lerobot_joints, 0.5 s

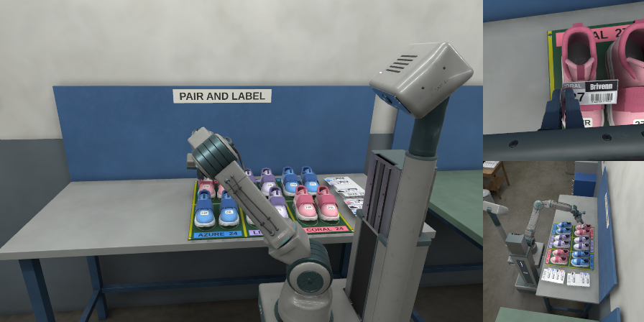R joints 12 40 -70 90 41 47 2, 360 -547 88, 6 -50 -86, -100 -2 -6, 4. Torso joints 297. Base. Camera 304 646 585, -9 -94 -34, -100 9 1
{"j1.pos": 12.4, "j2.pos": 40.0, "j3.pos": -69.6, "j4.pos": 90.0, "j5.pos": 40.8, "j6.pos": 46.7, "j7.pos": 2.2, "grip.pos": 4, "t1.pos": 297.2, "forward.pos": 0.0, "left.pos": 0.0, "turn_left.pos": 0.0}

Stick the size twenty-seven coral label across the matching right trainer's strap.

{"j1.pos": 12.1, "j2.pos": 39.6, "j3.pos": -70.0, "j4.pos": 89.8, "j5.pos": 40.4, "j6.pos": 47.2, "j7.pos": 2.4, "grip.pos": 6, "t1.pos": 297.1, "forward.pos": 0.0, "left.pos": 0.0, "turn_left.pos": 0.0}
